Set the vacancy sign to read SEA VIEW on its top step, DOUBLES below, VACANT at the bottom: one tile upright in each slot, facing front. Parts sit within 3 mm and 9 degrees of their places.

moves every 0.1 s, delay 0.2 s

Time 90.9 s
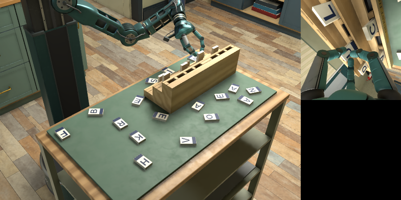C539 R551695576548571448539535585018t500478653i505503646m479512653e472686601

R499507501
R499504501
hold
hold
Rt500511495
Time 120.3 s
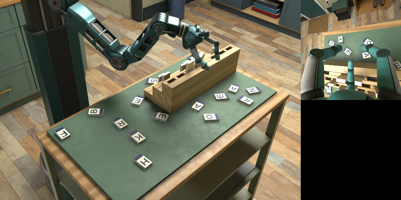C539 R558677518555580478417552481051t500466652i529517652m471517652e468685549

R506550469511499509500
R503549474511500509500
R501548478511500509500
R498547484509501508500
R496546489507502507500
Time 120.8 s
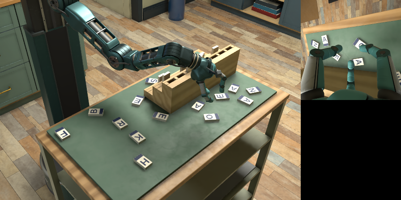C539 R560703502541591497409540489051t500466652i529517652m471517652e469676538

R497539495504502505500
R499529498
R500517500
hold
hold
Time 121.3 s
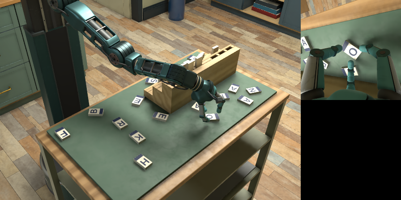C539 R559720499534594502406534494051t500466652i529517652m471517652e469673536

hold
R499499500
R499498500500499499500
hold
hold
hold
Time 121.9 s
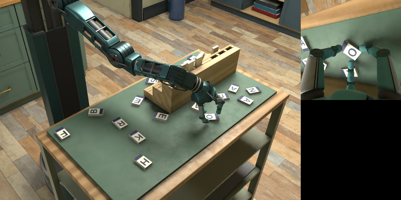C539 R559720499535594502406535493051t500466652i529517652m471517652e469674536

Ri492495500m509495500
Ri493496501m507496501
Ri492495500m509495500
Ri491495499m510494498
Ri490494498m511494497
Ri490494498m511494497
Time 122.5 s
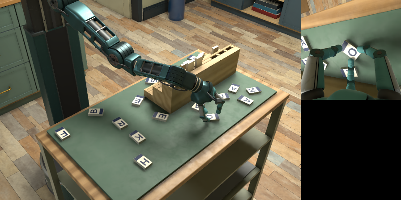C539 R559720499535594502406535493040t500466652i522513653m479512653e469673536

Ri489493497
Rm511494496
hold
hold
R501490500
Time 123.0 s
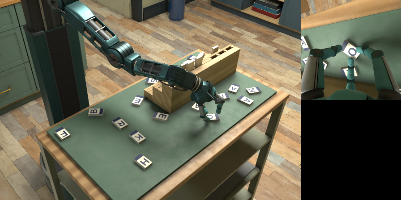C539 R559720499535594502406535493038t500466652i521512654m479512654e469673536

R502479501499498501500
R508467507492492501500
R514464516484486502500
R519466524478481503500
R520471527476479504500
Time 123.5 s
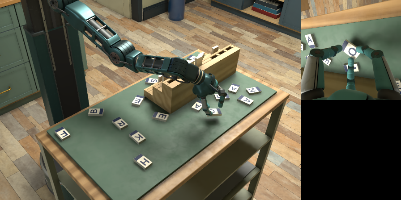C539 R562708502533594495407532480038t500466652i522512655m480512654e472671538

R519474529474478505500
R517475529474478505500
R515477531474479506500
R514478533474479506500
R513478535475479506500
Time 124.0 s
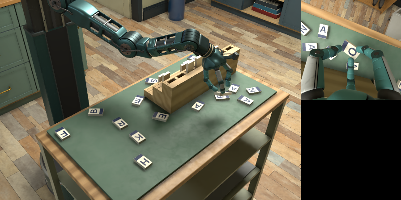C539 R571695516534588465422505437038t500466652i522512655m480512654e480667549

R511478535474479505500
R508478537474480505500
R505479539473480505500
R502479542473481505500
R498481546473482506500
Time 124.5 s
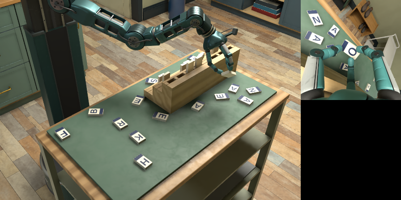C539 R576682534544568442451464420038t500466652i522512655m480512654e485668565

R493482551472482506500
R488485555472483506500
R483490558473485507500
R479496558473486509500
R477509555474486513500
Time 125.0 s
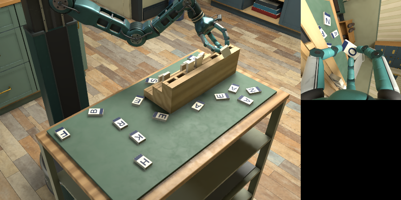C539 R572673561559541431481424438038t500466652i522512655m480512654e482676586

R477523550476487517500
R482536537481489519500
R488543525486492519500
R494539511491496514500
R497530504496498508500
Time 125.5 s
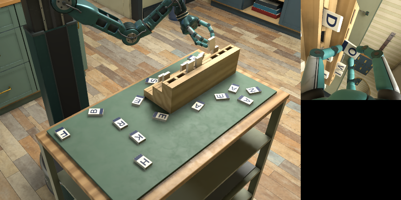C539 R562688584565533431519406473038t500466652i522512655m480512654e473684601

R499517501
hold
hold
hold
R500500499
R499502499501500499500
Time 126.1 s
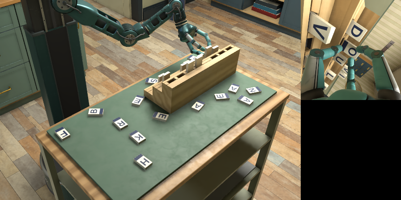C539 R561694585564534431523406475038t500466652i522512655m480512654e472686601

R499504500
R499506500
R500508500
R500509500
R500509500
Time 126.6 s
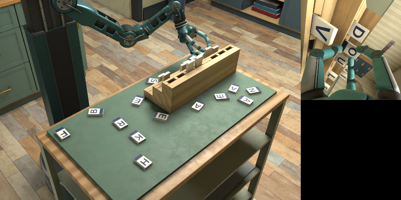C539 R561697585564534431522406474038t500466652i522512655m480512654e470687601

R500507500
R500504500
hold
hold
hold
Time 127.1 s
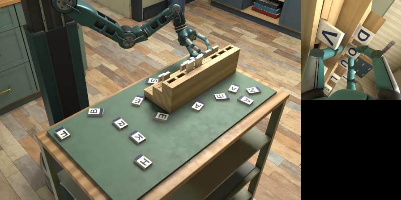C539 R561700585564534431522406474038t500466652i522512655m480512654e470688600

Ri506503500m491505500
Ri509505500m492505499
hold
Ri505503500
Ri499500499m499500500
Ri498499498
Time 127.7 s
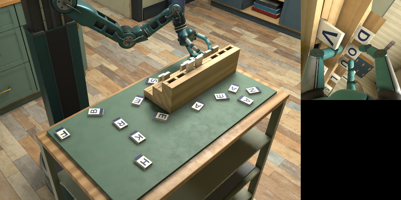C539 R561700585564534431522406474050t500466652i529517655m472516653e470688600

Ri498499498m501499499
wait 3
R494493507500500499500i502501500m498501500
R488485515502501497500
R486476524509504491500
R487474528517507486500
R492485530524510485500
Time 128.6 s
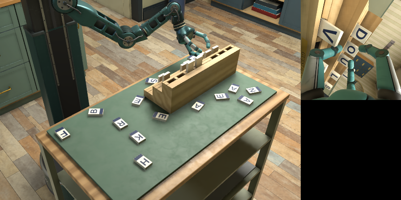C539 R558696588564534432519406471050t500466652i528516652m472516652e468689603

R496501527530511488500
R499513526533512492500
R500519523534512495500
R499524523534512498500
R498529521533512501500
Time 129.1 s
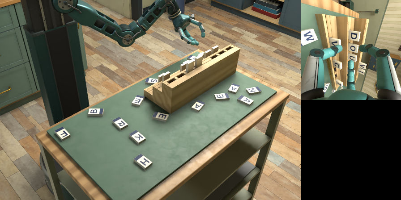C539 R555694603560553440492430429050t500466652i529517653m471517652e468689604

R496538518528511505500
R495545514522509507500
R496543508513505506500
R498532503
R499518500
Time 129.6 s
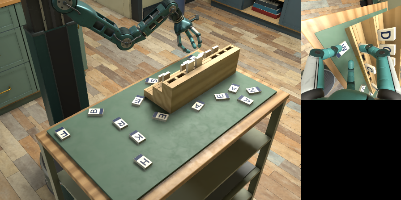C539 R552714613546581463478470407050t500466652i529517653m471517652e466692599

hold
hold
hold
Rt500505500i495497500m505497500
R501499500501499500500t500510500i490494500m510494500
Rt500511500i490494500m510494500
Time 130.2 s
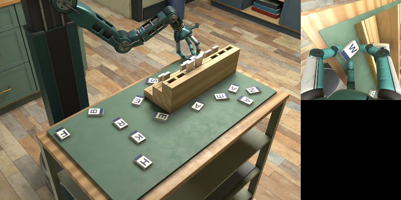C539 R552720614545582464478471407050t500466652i529517653m471517652e465694599

Rt500511500i490494500m510494500
Rt500505500i495497500m505497500
Rt500499500i498499500m502499499
Rt500509496i489494494m513492493
Rt500518491i479488486m524486485
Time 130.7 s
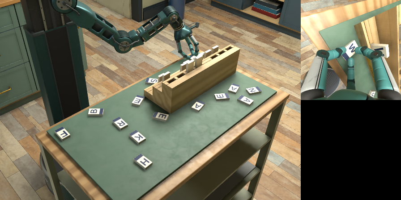C539 R552719614545582465479472406027t500477653i517510653m480512654e465693599

R500499500t500526486i473484479m532481477
R500489500i481489485
R498476498501501499500t500520490i498499499m526485483
R491465492504502496500t500514494i512507511m519489490
R483461483508504493500t500512495i516509513m516491492
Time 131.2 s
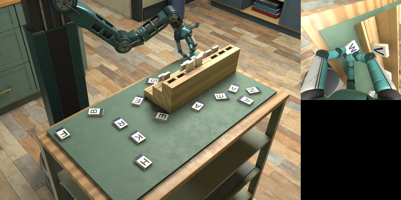C539 R552717614545582465479472406021t500477652i491495634m480512653e466693599

R475460471510505491500t500513494i510506507m518490490
R471461462509506491500t500515493i500500499m520488488
R470465454507506491500t500518492i493496495m524486486
R470468449506507491500t500521490i490494493m527485483
R471473445504509492500t500524488i491495493m530483480
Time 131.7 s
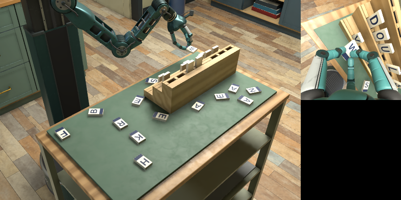C539 R542697601554580473469489406017t500476652i504502645m480511653e461699590

R472476443502510492500t500526486i492495493m532481477
R473479441500511493500i496498497m532482478
R473483440499511494500i499499500
R474486439498512495500t500525487i501501502
R474489438498513496500m531482479
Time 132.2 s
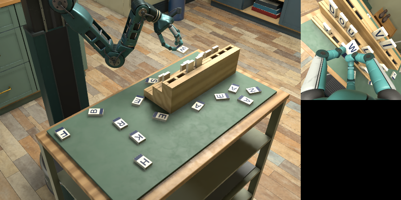C539 R528684572561573468454500411020t500477652i492496636m480511653e457702575

R474492438498514497500
R473495439497514498500t500519491i507504505m524486486
R472498440497514499500t500515494i510506508m519489490
R470501441497515500500t500517492i507504505m522488487
R468505442498515502500t500515493i504502502m520489489
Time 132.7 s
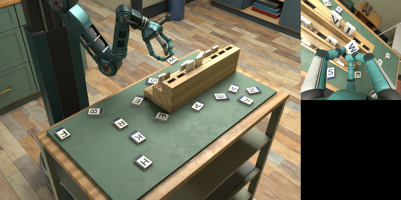C539 R514679540556567452435500424017t500476652i496498640m480511653e451703560

R467509443498515504500t500517492i499499498m522487487
R465513445499515505500t500520490i495497496m526485484
R464517447500515506500t500519491i497498498m524486486
R463520449502514508500t500521490i496498497m527485483
R463523450502514509500t500524488i495497496m529483480
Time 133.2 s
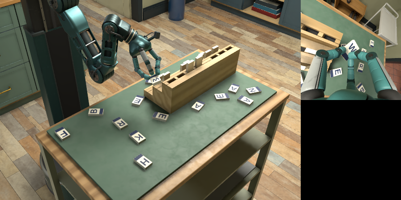C539 R497683509538568438418495444015t500476652i499499642m480511653e441705550

R462526452503513509500t500526487i494496495m532482478
R462530455504512510500
R461533457504512511500i499499499
R462535459505511511500t500525487i501501501m531482479
R465538465506509510500t500524488i502501503m530483480
